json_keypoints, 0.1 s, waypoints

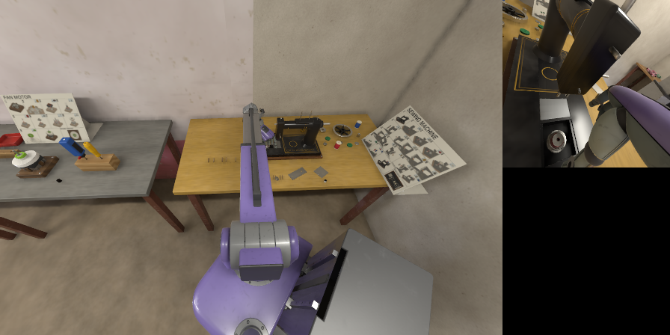R 355 -591 879, -4 -7 -100, -100 7 4, 65, tips 15 -10 122, 15 103 119, 6 37 88, -9 32 78, -18 32 70. Base. Head -55 53. Camera -2 108 1669, 34 -49 -80, -82 -57 0
{"arm": {"points": [359.9, -582.5, 998.9, 397.3, -594.4, 877.8, 312.3, -588.2, 881.0], "thumb": [14.8, -10.1, 122.2], "index": [15.5, 103.1, 118.6], "middle": [6.2, 37.2, 88.2], "ring": [-8.7, 31.5, 78.3], "little": [-18.1, 32.1, 70.1]}, "base": [0.0, 0.0, 0.000], "head": [-0.963, 0.926]}

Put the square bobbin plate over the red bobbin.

{"arm": {"points": [360.3, -583.3, 998.3, 397.9, -595.1, 877.2, 312.6, -589.0, 880.4], "thumb": [14.8, -10.3, 122.2], "index": [15.5, 102.9, 118.6], "middle": [6.5, 36.8, 86.6], "ring": [-8.7, 31.4, 77.7], "little": [-17.7, 32.6, 70.5]}, "base": [0.2, 0.9, 0.000]}
